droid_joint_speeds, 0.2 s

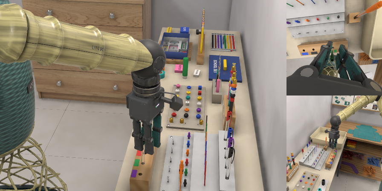R joints 157 47 23 124 -60 -64 75, 583 -303 131, 2 0 -100, -49 -87 0, 22. Torso joints 463. Camera 598 -1084 744, -3 85 -52, 100 3 0

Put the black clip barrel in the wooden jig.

[0.11, -0.02, 0.03, -0.07, 0.13, -0.12, -0.08, 0.81, 0.002]
